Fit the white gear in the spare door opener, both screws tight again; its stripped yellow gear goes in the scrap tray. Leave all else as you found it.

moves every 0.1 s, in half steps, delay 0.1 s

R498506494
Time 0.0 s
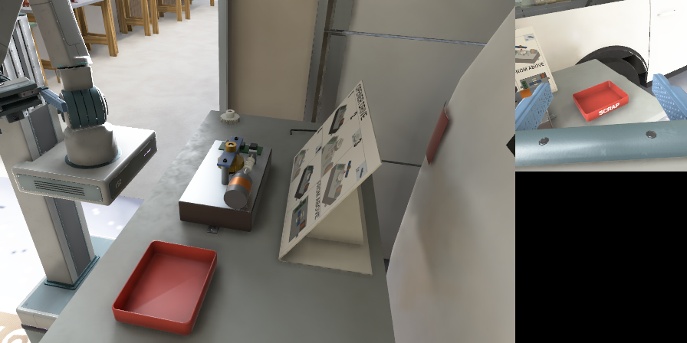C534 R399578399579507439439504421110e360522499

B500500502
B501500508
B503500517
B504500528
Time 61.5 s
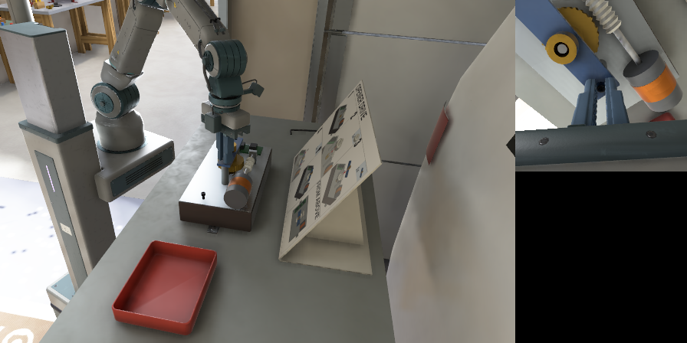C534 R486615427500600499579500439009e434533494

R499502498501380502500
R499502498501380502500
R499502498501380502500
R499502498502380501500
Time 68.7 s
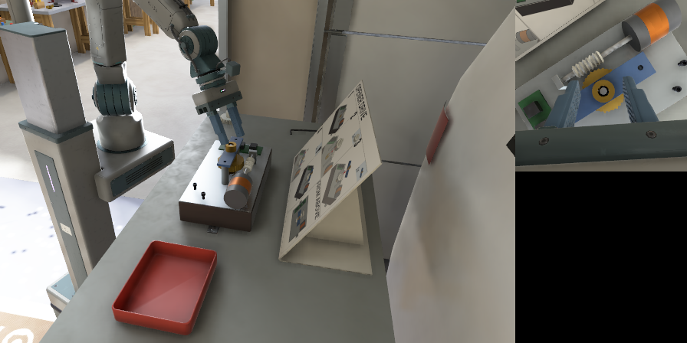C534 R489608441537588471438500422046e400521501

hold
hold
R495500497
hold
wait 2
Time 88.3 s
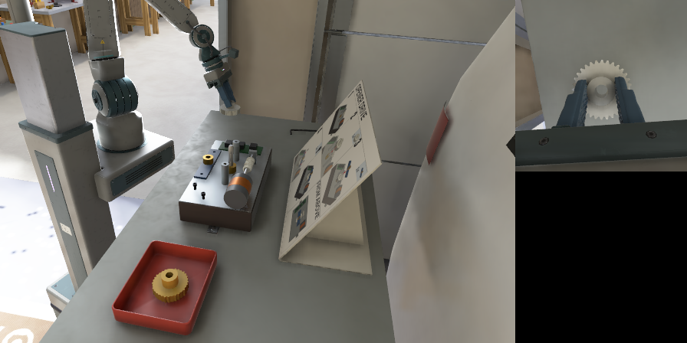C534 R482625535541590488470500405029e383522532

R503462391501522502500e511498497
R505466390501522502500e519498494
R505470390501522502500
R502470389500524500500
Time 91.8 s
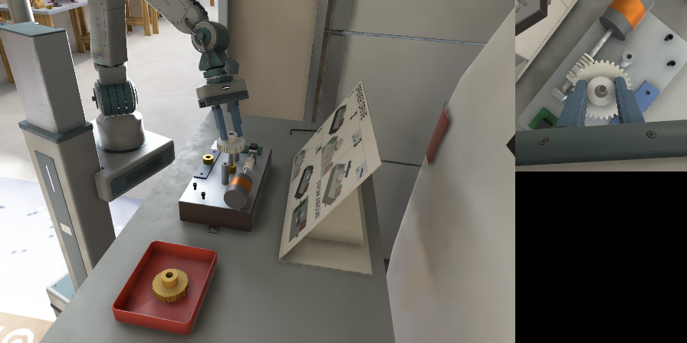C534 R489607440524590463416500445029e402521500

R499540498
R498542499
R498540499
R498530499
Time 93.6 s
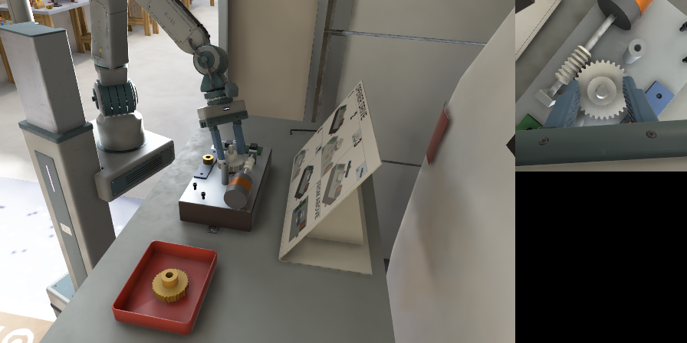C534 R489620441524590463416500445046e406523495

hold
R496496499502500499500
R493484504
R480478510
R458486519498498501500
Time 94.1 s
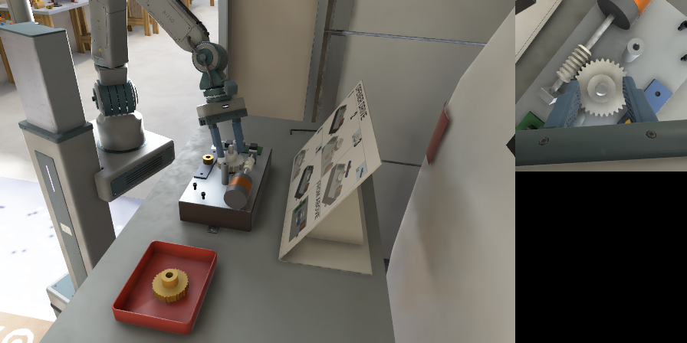C534 R488618441525590463416501445046e405522496

R438500523498496499500
R432510523498496499500
R441518518498498499500
R467526510
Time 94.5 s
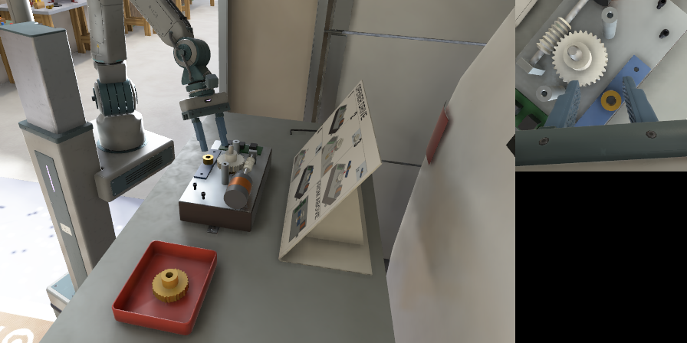C534 R476618446526589462417500444046e398520507

R488526502500498500500
R498518499
hold
hold
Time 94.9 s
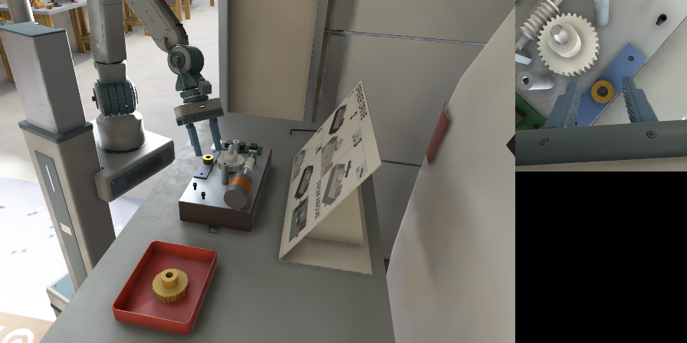C534 R474622447527588461418500443046e397520509

hold
hold
R497512497
R495524497
R495528497
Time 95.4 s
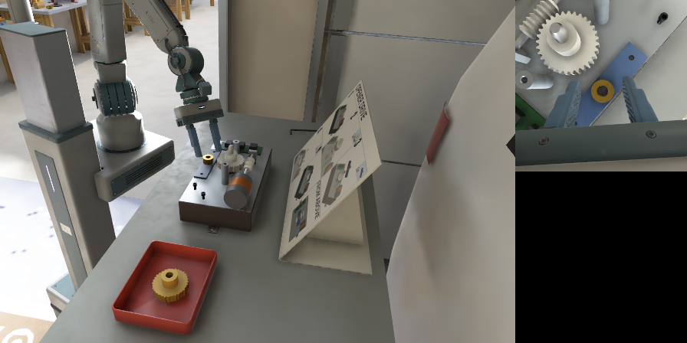C534 R474623447527588461418500443046e398520508

R498520499
R498512499
hold
hold
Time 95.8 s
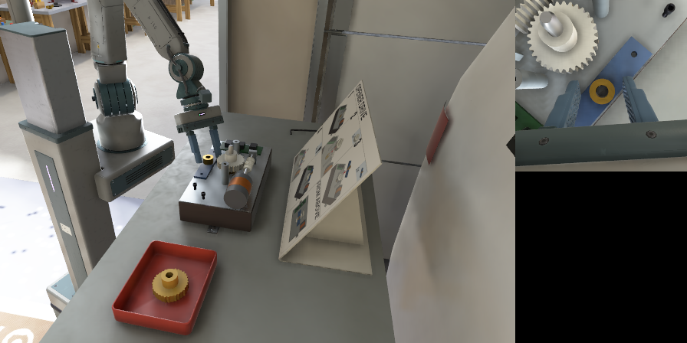C534 R474627447527588461418500443046e399521505

hold
hold
hold
R496498495
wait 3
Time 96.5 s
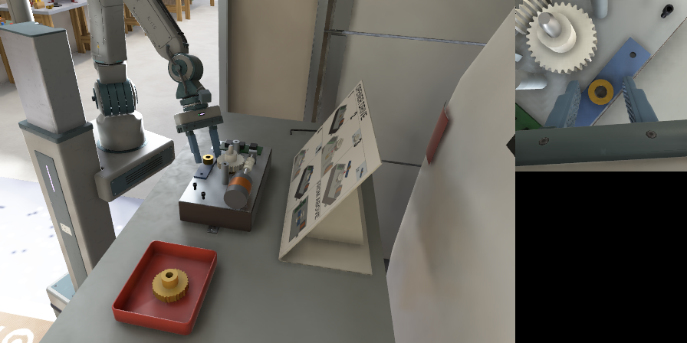C534 R473627447527588461418500443046e399521505

R498500499500500500460
R498500499500500500460
R498500499500500500460
R497500497502500499475
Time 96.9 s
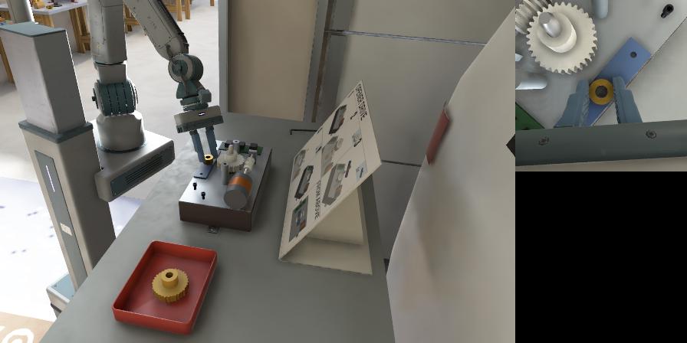C534 R474627447527588461418500443025e399521505

R497496497
R497480497
R497456497
R498428499
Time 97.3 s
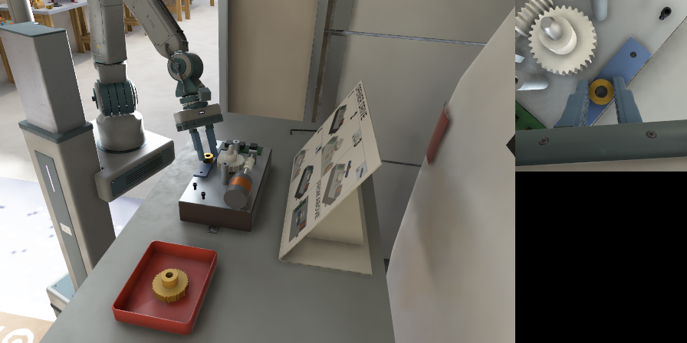C534 R473624446527588462418500443026e399520506

R501412498
R512414492
R530432483
R555464469
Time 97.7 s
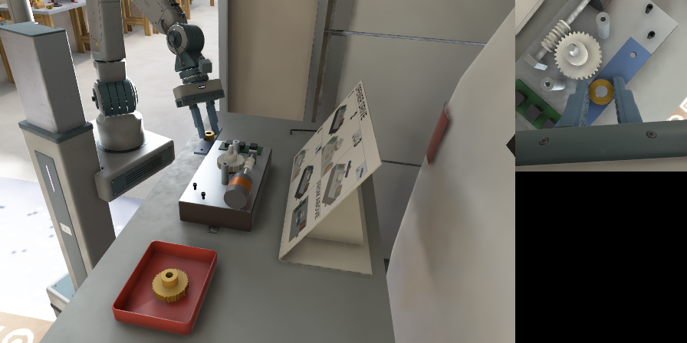C534 R475607446527588462418500443026e394520514

R571492464
R558510470
R533516484
R510512493
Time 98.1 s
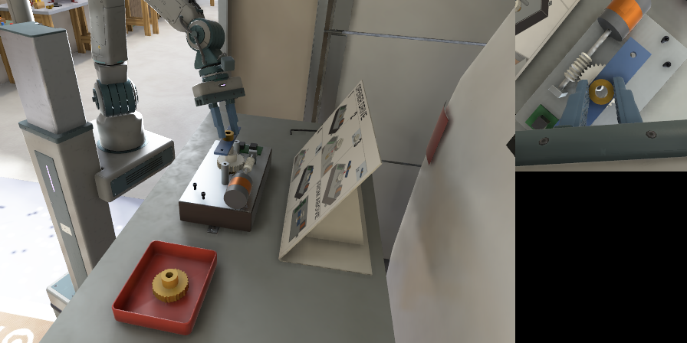C534 R488606440526589462418500443026e401521504

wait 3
R498500499
hold
R498502499
R498506499
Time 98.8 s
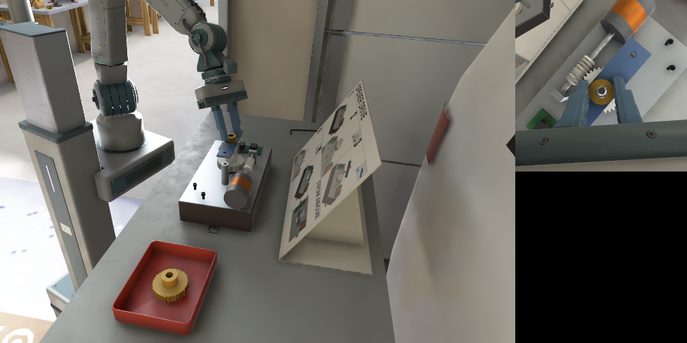C534 R489607440527588462418500443026e402521502

R499510498
R499512498
R498512499
R498510499
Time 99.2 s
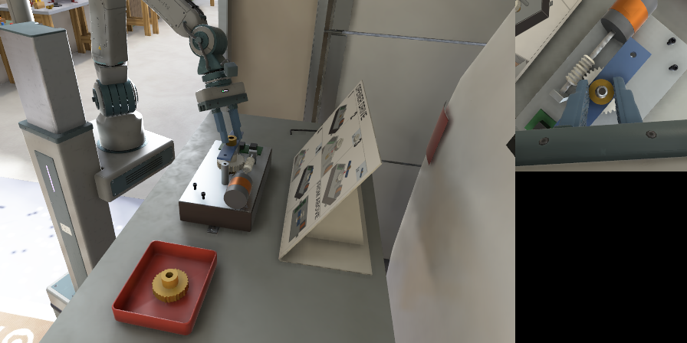C534 R489609440527588462418500443026e402521501

R498510499
R499510498
R498510499
R498510499e501500496
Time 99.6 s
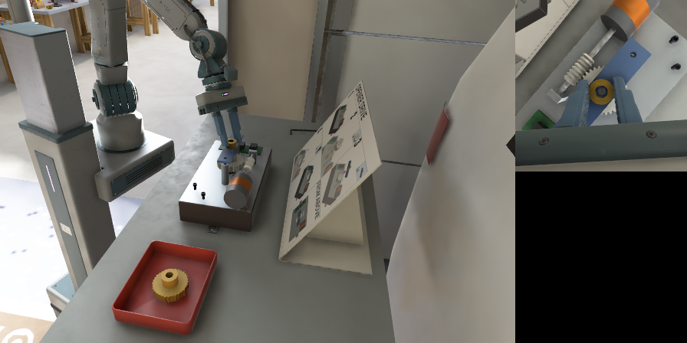C534 R489611440527588462418500443026e403521501

R498510499
R497512497500500500500
R498510499
hold
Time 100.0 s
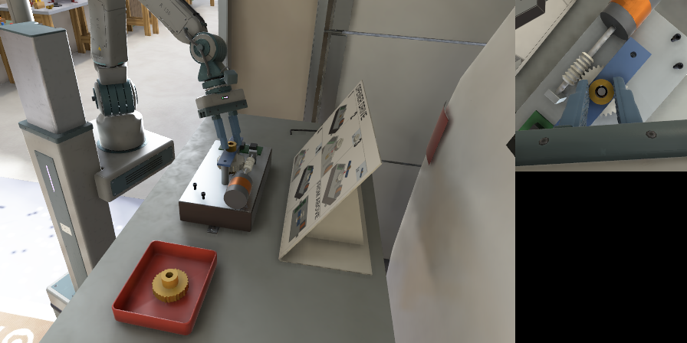C534 R489613440527588461418500443026e403522499

hold
R498504499500500500518
hold
hold
R499500496
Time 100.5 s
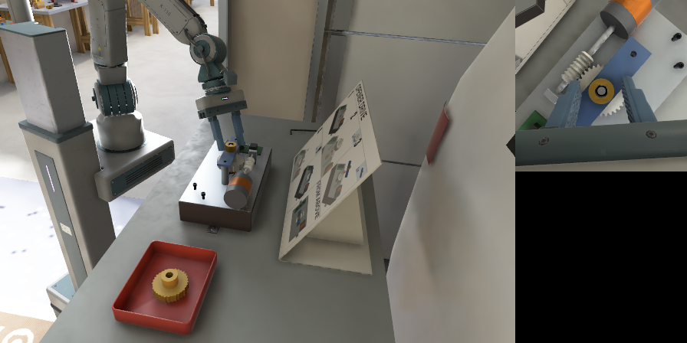C534 R489613440527588461418500443044e403522499

R499490496
R497474497502500501500
R485464486509508502464
R467466468520518504500
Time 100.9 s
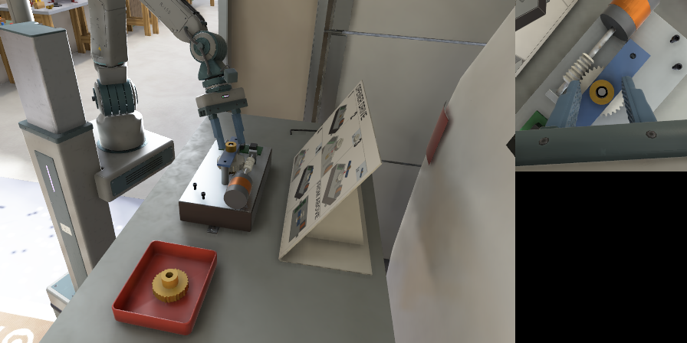C534 R489611440527588462418500443044e403521500

R452484450529526508469
R440508439536532510500
R437530437537536512506
R443544442535536512500
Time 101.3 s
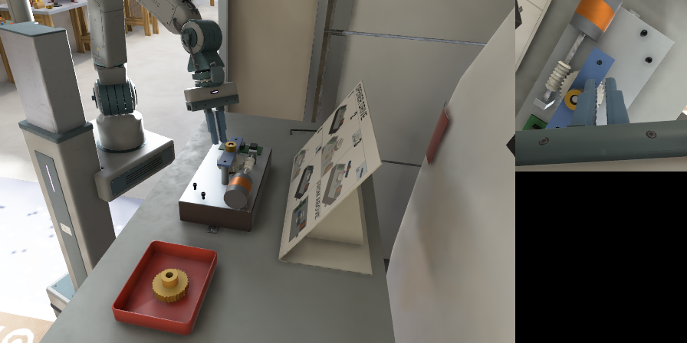C534 R480607432517595475409505458009e403522494

R452554452532534516504
R461562461528532517500e521530431
R473560473520524513500
R485550484510512505500
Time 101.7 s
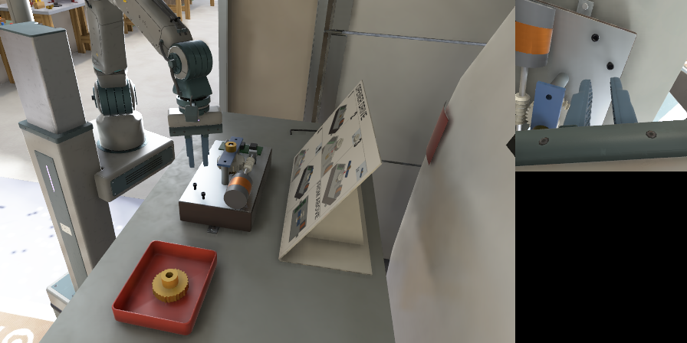C534 R470617421503600496402502483019e407528478

R494532495502504501500
hold
hold
hold
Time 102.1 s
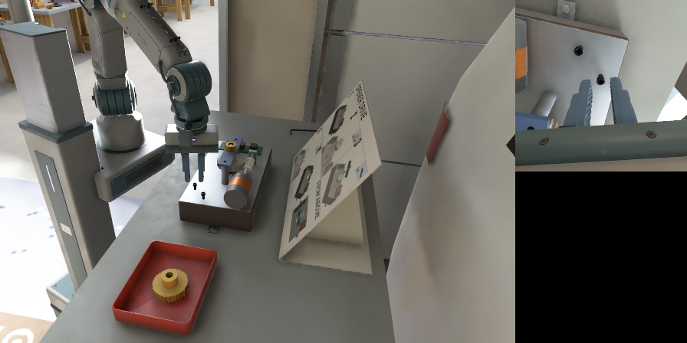C534 R468624420500600500401500489019e408531473

R499502498
hold
R499504498
R501504498
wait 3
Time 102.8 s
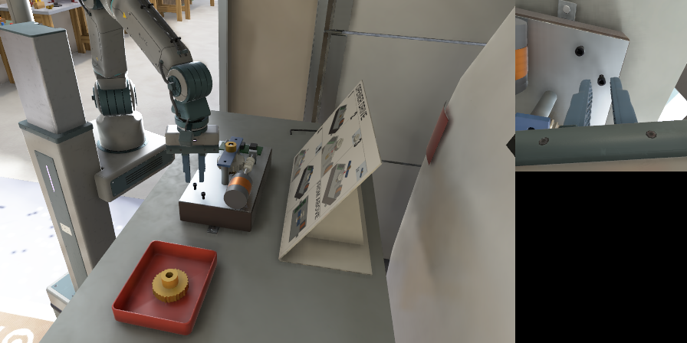C534 R469624420500600500401500489019e409531472

R498512499500500500496
R498520499
R498524499
R499520498
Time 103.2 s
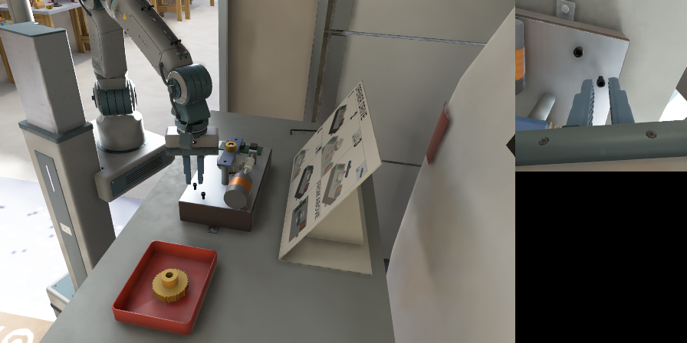C534 R469626420500600500401500489015e409531472

hold
hold
hold
R499502498502500499484
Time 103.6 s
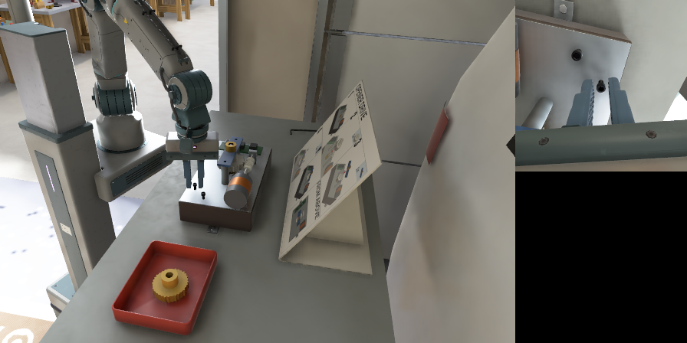C534 R469628420500600500401500489015e409532471

hold
hold
hold
R499500498
R499486498
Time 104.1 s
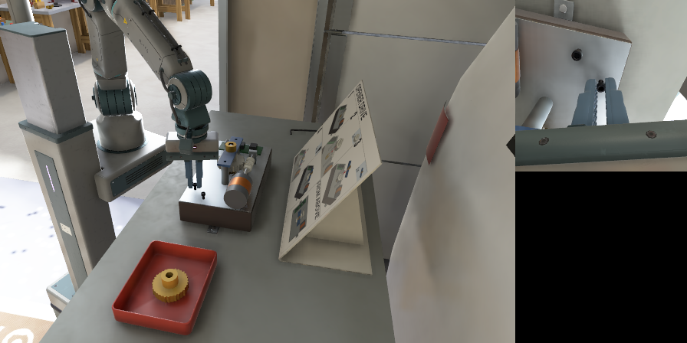C534 R469628420500600501401500489008e409532471

R499466498500498500500
R509444503500490500500
R521432508500480500500
R541430517500464500500
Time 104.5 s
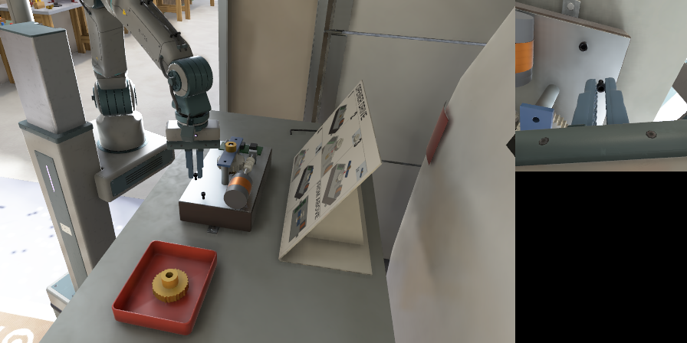C534 R470620420500600500401500484008e408531473

R552436522500454500500
R562458527500452500500
R564484525500458500500
R544510516500472500500
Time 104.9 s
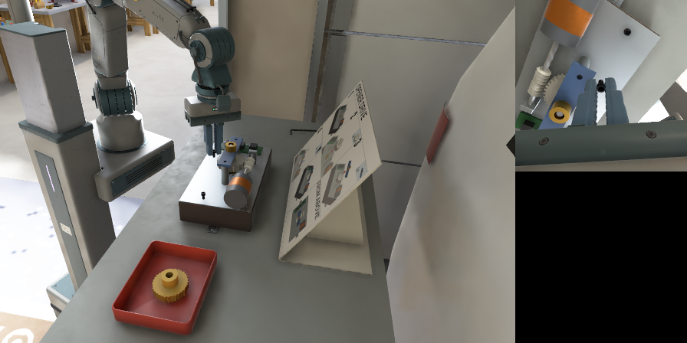C534 R481608426500600500411500454008e410530475

R521524506500486500500
R502520501
hold
hold
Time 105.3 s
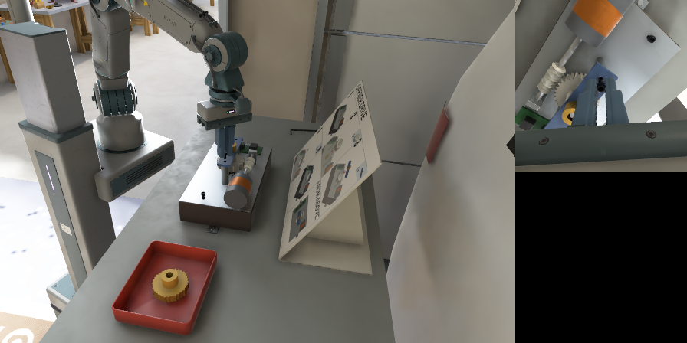C534 R485611428500600500416500446008e413532474

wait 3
R499506498
R499510498
R499512498
R499512498
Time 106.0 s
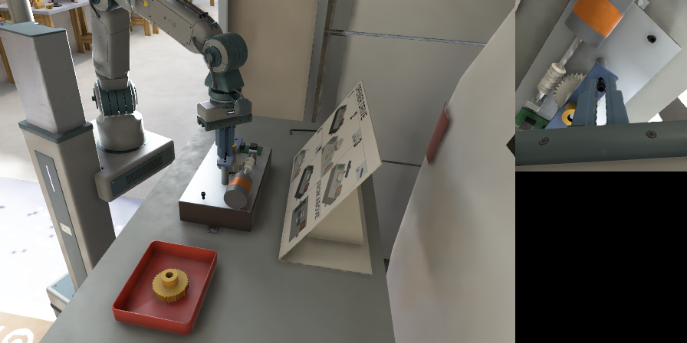C534 R485612428500600500416500446008e413532473

R499512498
R499512498
R499512498
R499510498
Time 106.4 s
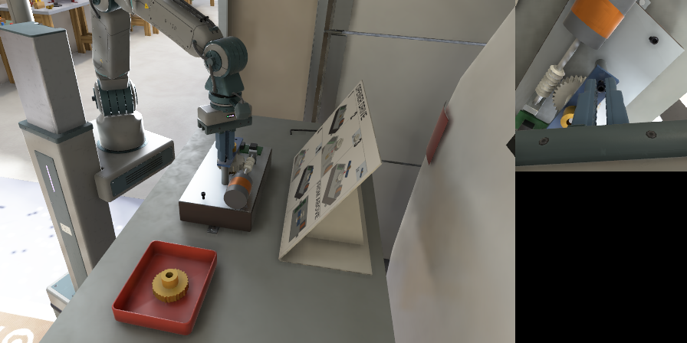C534 R485614428500600500416500446008e414532473

R499508498
R499504498
hold
hold
R499504498502550499500
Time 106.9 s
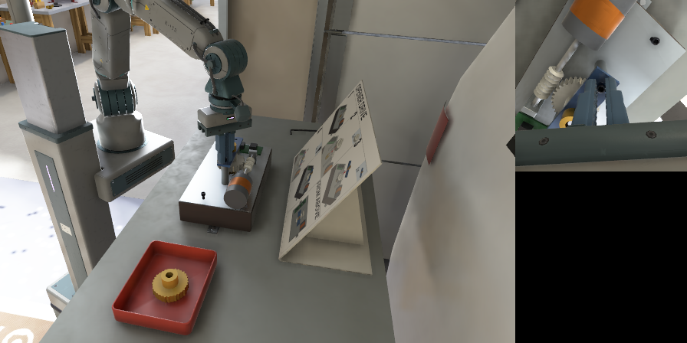C534 R485615428500600500416500446008e414532473

R499504498500598500500e514494519
R499504498500624500500
R499504498500626500500
R499504498500626500500
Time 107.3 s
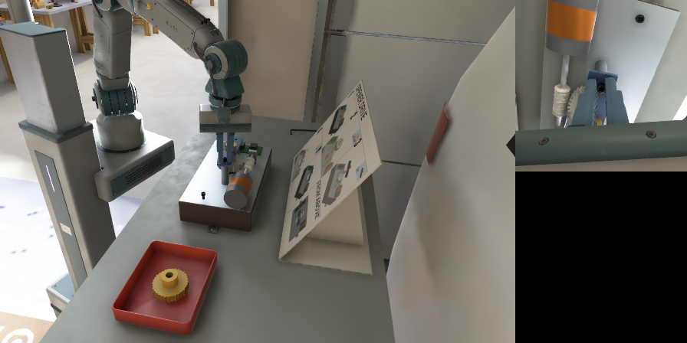C534 R486615428500600500400500499008e415532474

R498504499500624500500
R498504499500624500500
R498504499500624500500e513494523
R498504499500626500500
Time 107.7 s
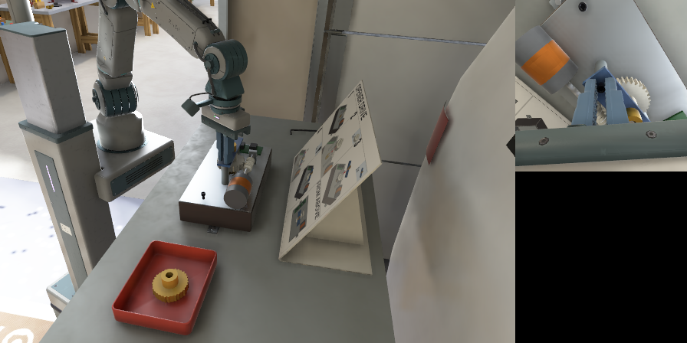C534 R486615428500600500436500577008e419531478

R498504499500626500500
R498502499500626500500
R498502499500624500500
R498502499500624500500
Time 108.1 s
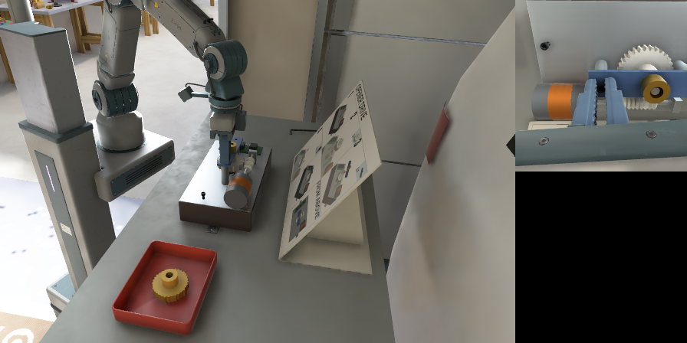C534 R486615427500600500520500598008e421531481

R498502499500624500500e511498522
R498502501500626500500
R498502501500626500500
R498502501500624500500
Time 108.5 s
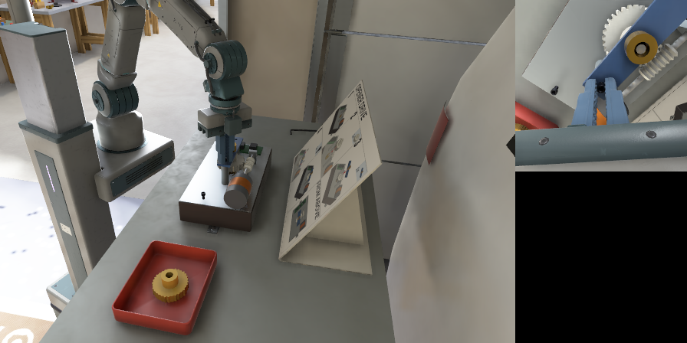C534 R486615427500600500589500546008e424531484

R498502501500624500500
R498502501502626499500
R498502501499626498500e510498520
R500502500500624500500
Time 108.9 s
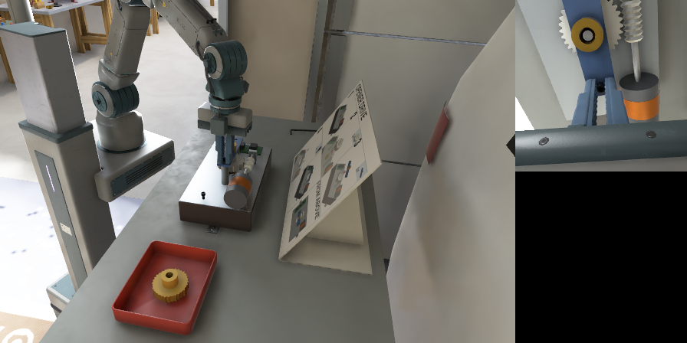C534 R486615427500600500592500460008e427531487

R500502500500624500500
R500502500500624500500
R500502500499624498500
R499502498499626498500
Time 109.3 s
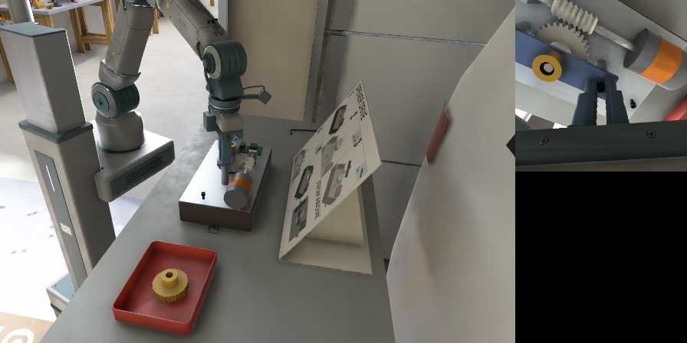C534 R485615427499600500527500404008e430532489

R499502498500618500500e513498523
R499502498500576500500
hold
hold
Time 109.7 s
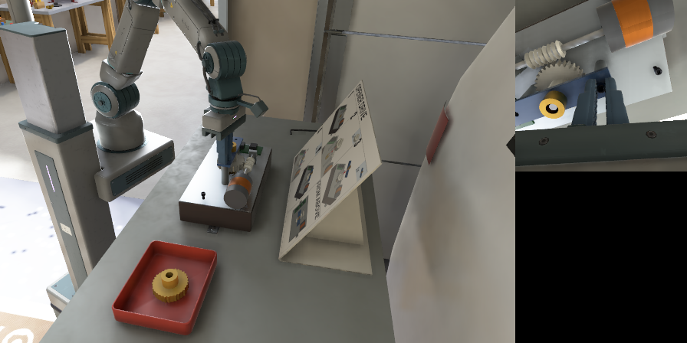C534 R485615428500600501453500412008e433532492

R499502498500500500500
hold
R499502498500500500510
R499502498500500500508
hold
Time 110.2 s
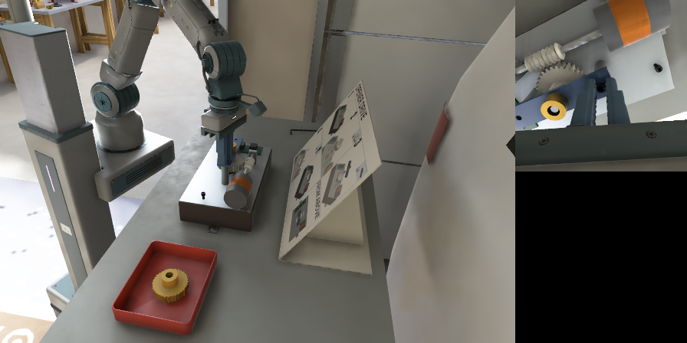C534 R486615428500600500451500413019e433532492

hold
R499498498
R499480496
R498464494500492500490
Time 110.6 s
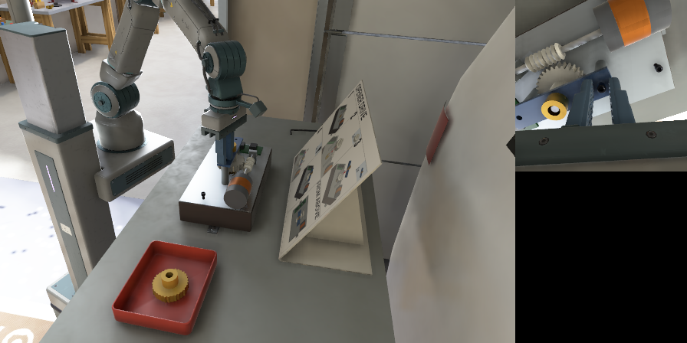C534 R486615428500600500451500413016e432532492

R493470485500458500500
R487488479501420502505
R483502472502398501500
R483506470502392499500
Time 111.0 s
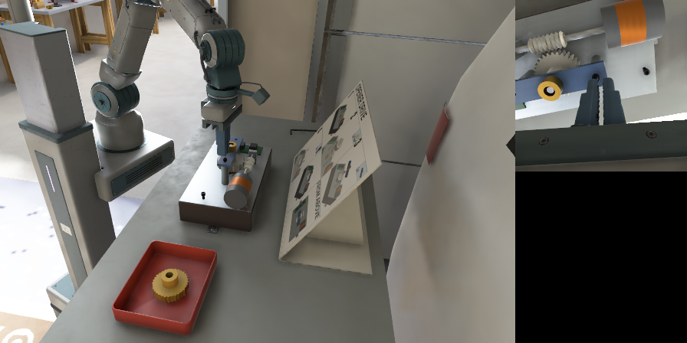C534 R484609426500600500477500403006e431532491

R483510470502392499503
R483512472500392500505
R484516474500390500500e483498486
R484518474500390500503e483498484
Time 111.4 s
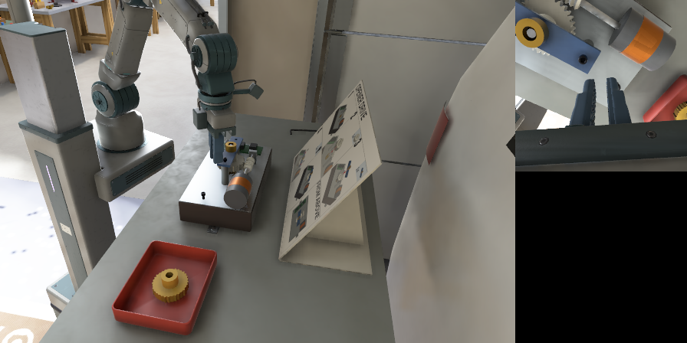C534 R481610420500600500551500414011e428532486

R484522475502390499500
R487524479502392501503
R485526479500392500500
R485526479500392500500
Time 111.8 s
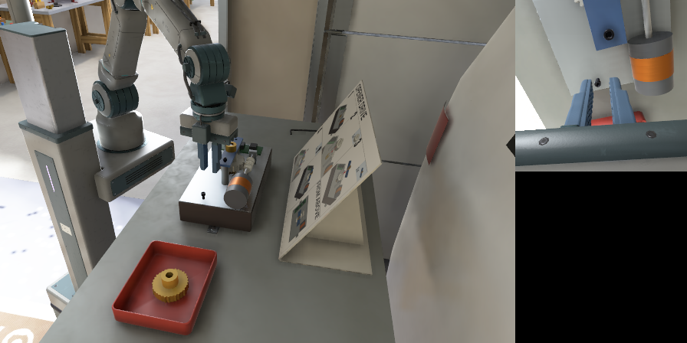C534 R478614415500600501597500475017e426533480

R484526480502394499500
R488528481502402499500
R492532486500434500500
R496536495500470500503e498500499
